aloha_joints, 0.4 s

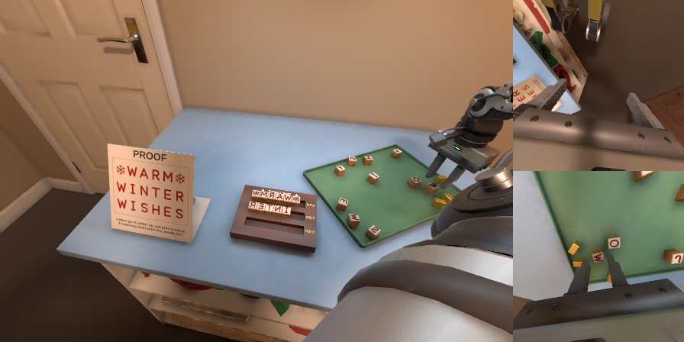R joints 31 113 -82 79 -54 51 -121, 153 -679 55, 0 0 -100, 97 -24 0, 32. L joints -21 132 46 133 -49 76 -118, 283 189 277, 0 0 -100, 0 100 0, 110. Torso joints 355. Base. Head -37 43. Camera 106 -50 474, 58 -44 -68, -61 -79 0
[-0.361, 2.311, 0.807, 2.313, -0.854, 1.329, -2.059, 1.00, 0.549, 1.976, -1.424, 1.385, -0.943, 0.898, -2.119, 0.29, 0.355, 0.000, 0.000, 0.000, -0.653, 0.751]

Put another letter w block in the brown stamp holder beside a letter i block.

[-0.361, 2.311, 0.807, 2.313, -0.854, 1.329, -2.059, 1.00, 0.548, 1.932, -1.461, 1.364, -0.937, 0.853, -2.124, 0.29, 0.355, 0.000, 0.000, 0.000, -0.653, 0.751]
